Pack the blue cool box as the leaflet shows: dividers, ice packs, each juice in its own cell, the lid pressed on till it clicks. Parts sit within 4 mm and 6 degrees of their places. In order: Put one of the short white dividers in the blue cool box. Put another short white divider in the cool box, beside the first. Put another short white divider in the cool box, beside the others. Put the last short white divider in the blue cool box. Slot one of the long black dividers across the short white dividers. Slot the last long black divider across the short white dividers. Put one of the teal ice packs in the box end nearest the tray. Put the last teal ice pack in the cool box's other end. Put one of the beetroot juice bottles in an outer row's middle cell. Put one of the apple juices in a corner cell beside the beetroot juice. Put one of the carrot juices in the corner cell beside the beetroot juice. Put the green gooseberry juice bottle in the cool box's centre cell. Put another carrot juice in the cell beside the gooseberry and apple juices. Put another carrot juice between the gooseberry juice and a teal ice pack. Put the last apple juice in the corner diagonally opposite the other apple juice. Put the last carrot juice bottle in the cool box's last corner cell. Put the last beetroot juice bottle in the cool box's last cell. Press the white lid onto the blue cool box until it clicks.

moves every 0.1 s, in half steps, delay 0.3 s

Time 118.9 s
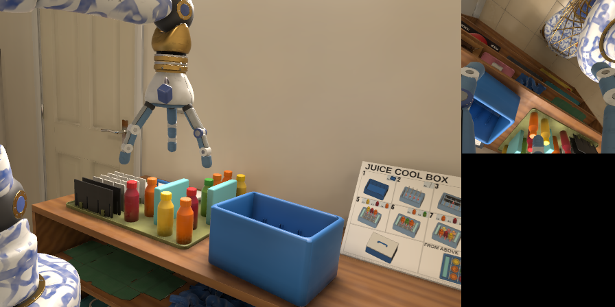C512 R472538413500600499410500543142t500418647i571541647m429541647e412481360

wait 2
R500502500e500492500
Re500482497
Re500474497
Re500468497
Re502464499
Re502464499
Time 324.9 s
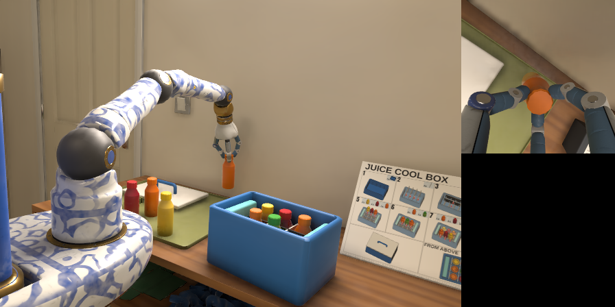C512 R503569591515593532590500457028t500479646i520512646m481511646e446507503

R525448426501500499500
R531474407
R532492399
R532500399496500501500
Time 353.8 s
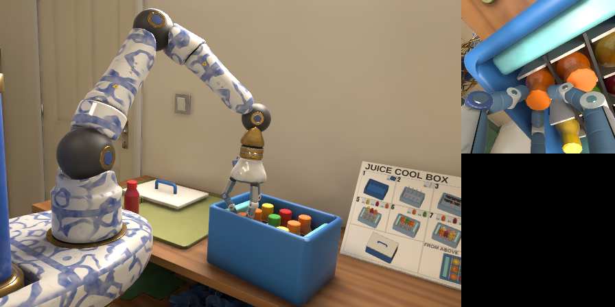C512 R512587469494599492599505484028t500478645i519511646m481511645e451475474

hold
hold
R499478499t500501499m501499499e489494497
R494456503t500498499i501501499m499500499e476484487
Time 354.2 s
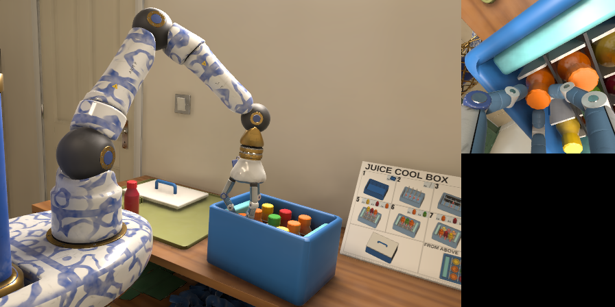C512 R512587469494599492599505484032t500476645i521512646m480513645e451475473

R473450518t500495500i505503500m495502500e460478480
R449458537t500494502m494503502e446476478
R428474555t500495502i505503501m495503502e442478479
R417486564m497502501e442482482
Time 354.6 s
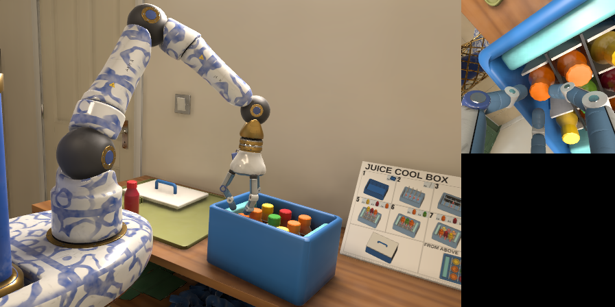C512 R510579471494600492599505484035t500474645i522513645m479513645e446472471

R413492565500502503500m498501500
R410492565t500499500
R413492565
R413492565500500503500
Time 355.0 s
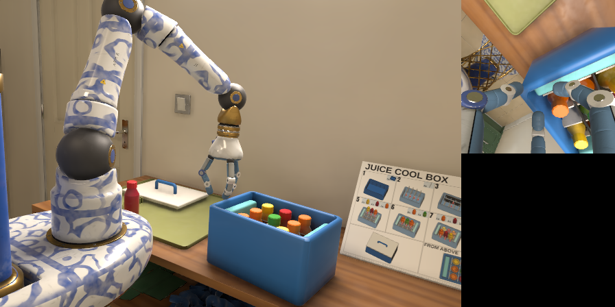C512 R492575484494599492599505484045t500469647i527515646m474515646e432468466

R411494564
R411494564e460502500
R411492567500502503500
R411492567
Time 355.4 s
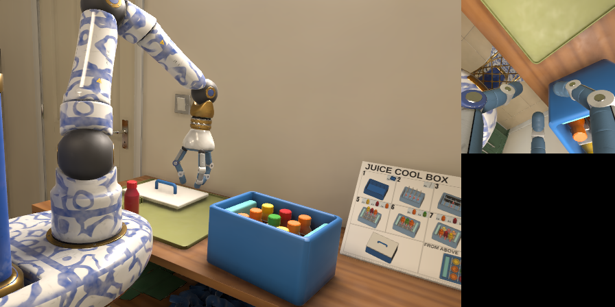C512 R473574499494599491599505483046t500469647i527515646m473516646e423466462

R413494565500500503500
R413492565
R411492567
R411492567500502503500
